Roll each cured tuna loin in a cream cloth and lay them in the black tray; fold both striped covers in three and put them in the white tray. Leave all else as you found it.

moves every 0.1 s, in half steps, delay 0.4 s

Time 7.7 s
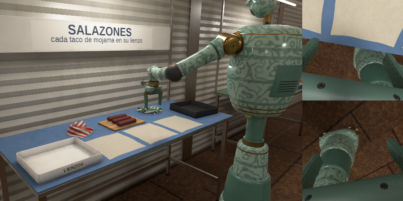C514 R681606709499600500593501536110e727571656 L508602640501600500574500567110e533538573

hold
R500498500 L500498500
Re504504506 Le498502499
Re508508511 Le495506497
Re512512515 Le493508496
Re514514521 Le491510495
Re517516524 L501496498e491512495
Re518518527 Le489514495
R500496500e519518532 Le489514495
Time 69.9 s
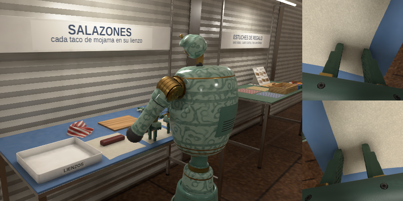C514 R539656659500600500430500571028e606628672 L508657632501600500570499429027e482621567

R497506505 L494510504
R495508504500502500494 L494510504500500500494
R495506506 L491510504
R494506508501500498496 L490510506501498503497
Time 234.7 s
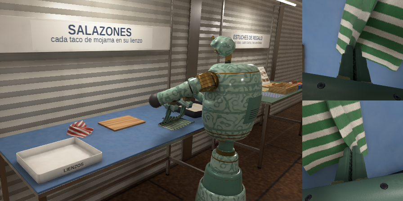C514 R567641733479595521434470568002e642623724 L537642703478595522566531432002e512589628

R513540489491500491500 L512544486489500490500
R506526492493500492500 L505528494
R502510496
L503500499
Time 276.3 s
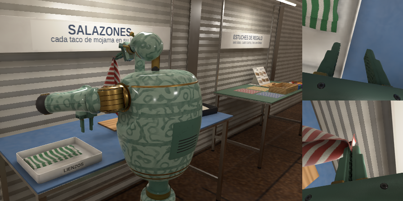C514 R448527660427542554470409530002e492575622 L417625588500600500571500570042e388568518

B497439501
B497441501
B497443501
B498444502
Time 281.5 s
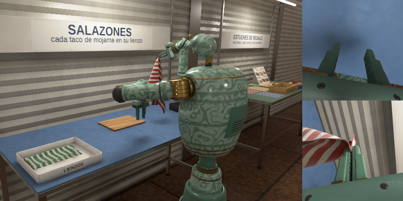C514 R518527719426542553470409530002e565575684 L489626646500600500570500571042e463568578

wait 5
R490498493 L494484512510502507500
R480498485 L485468524520504515500
R476498481e494500490 L484460528524506519500
R476500481e500500500 L488462528522506518500
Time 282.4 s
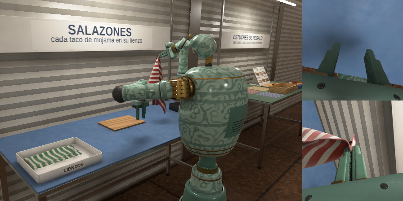C514 R518527719426542553470409530002e565575684 L489626646500600500570500571042e463568578

R477500484e500500500 L490462529522506518500
R477500484499498502500e497498496 L490462529525504517500
R478498482e496498495 L493460526525504517500
R479498480e494498495 L497462523522506518500
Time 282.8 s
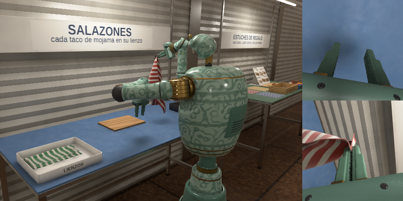C514 R515526716426542553470409530002e564575681 L486620650492599511572498569042e462567577

R480498483e496496495 L498462521522506518500
R480498485499500502500e497496496 L502462519524506519500
R481498484e497496496 L507464517524506519500
R481498484e496496495 L510464516525506517500
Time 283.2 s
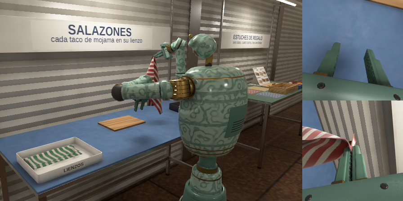C514 R509527713426542552470410530002e564575681 L484612657480594529575496566042e462566576

R481500484e496496495 L510462516525506517500
R479500485500498500500e497496496 L511462517526506520500
R480498485e496494498 L512462515526504520500
R483498485e496494498 L514462516524506519500
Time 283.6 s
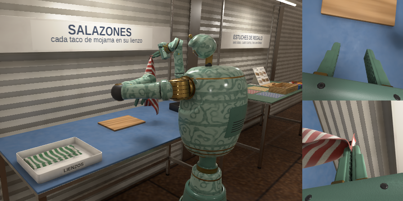C514 R505527710426542552470410530002e563574680 L484604661469583546578495562042e462565575

R483500485499500502500e498496499 L516464517524506519500
R481498484e497494496 L518462518526506520500
R483498485e496494498 L518464518524506519500
R483498485e496494498 L520464517524506519497
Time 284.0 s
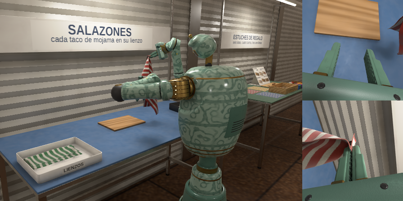C514 R500527707426542552470410530002e562573680 L486596665461568561581495558042e462566575

R483500485e498494499 L521464515526506520497
R483498485e498492499 L523462516526506520500
R485498486e498492499 L526462515526506520500
R487500486497498501500e498494499 L527466514523506516500
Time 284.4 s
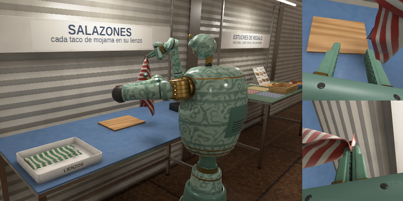C514 R496527703425542552470410531002e561572679 L490588668455550574585497553042e463568577

R493500492 L516480508515502510500
R497498496500500500500
hold
hold
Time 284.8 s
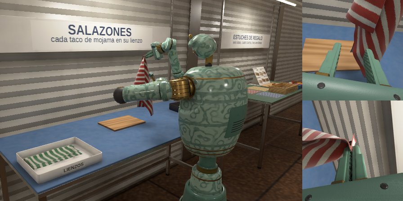C514 R492527700425542552470410531002e561570679 L495580672453528584587499549039e464571581

hold
R502500501
hold
hold
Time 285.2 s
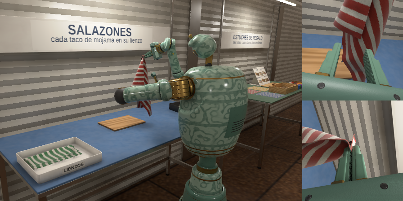C514 R491527699425542551470410531002e561570679 L497578673453521586588500548039e465572582

L501498498
hold
hold
hold
